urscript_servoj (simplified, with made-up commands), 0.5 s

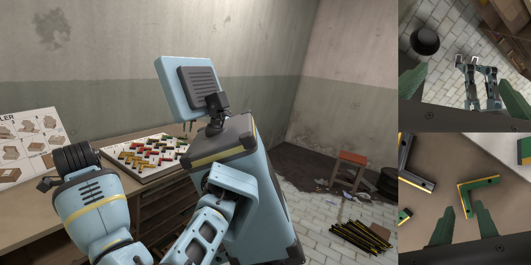R joints 106 89 -65 69 -94 100 -125, 382 -717 934, 0 0 -100, 97 25 0, 32. L joints 132 84 -72 118 -62 105 -138, 371 382 1043, 1 -26 -97, 0 -97 26, 110. Torso joints 355. Base. Camera 64 816 1486, 14 -93 -34, -98 -19 11
right: servoj([1.8574, 1.5529, -1.1291, 1.2054, -1.6409, 1.7497, -2.1811])
right: rq_move(181)
left: servoj([2.3008, 1.4657, -1.2537, 2.0562, -1.0876, 1.8341, -2.4138])
left: rq_move(0)
set_torso([0.355])
set_base([0.000, 0.000, 0.0000])

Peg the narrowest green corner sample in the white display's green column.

right: servoj([1.7676, 1.5513, -1.1822, 1.1727, -1.5974, 1.6081, -2.2070])
